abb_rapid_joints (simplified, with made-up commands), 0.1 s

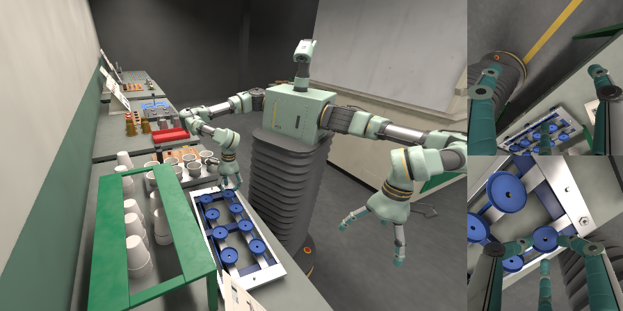R joints 79 30 -91 120 -136 109 59, 398 -94 103, 0 0 -100, -100 6 0, 43, tips 0 -29 146, 26 15 146, -26 15 146. L joints 109 80 -103 111 -123 115 44, 386 458 219, 0 0 -100, 62 78 0, 142, tips 0 82 147, 71 -41 147, -71 -41 147. Torso joints 387. Base. Camera 972 426 708, -66 -57 -49, -66 75 2
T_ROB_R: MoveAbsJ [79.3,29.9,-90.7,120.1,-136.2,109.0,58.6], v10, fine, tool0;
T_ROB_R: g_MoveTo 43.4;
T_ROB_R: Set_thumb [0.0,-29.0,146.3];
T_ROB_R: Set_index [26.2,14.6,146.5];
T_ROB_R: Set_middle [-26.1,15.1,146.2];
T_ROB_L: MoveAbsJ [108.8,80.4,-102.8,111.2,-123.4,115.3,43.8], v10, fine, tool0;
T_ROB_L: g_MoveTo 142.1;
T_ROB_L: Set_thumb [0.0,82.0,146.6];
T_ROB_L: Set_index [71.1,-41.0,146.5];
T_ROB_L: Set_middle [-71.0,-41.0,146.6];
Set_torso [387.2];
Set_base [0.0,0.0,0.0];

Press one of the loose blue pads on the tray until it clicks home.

T_ROB_R: MoveAbsJ [78.6,29.9,-88.5,120.3,-137.1,111.8,67.5], v100, fine, tool0;
T_ROB_R: g_MoveTo 23.8;
T_ROB_R: Set_thumb [0.0,-18.0,146.3];
T_ROB_R: Set_index [16.1,9.1,146.4];
T_ROB_R: Set_middle [-16.0,9.1,146.2];
T_ROB_L: Set_middle [-71.1,-41.0,146.5];
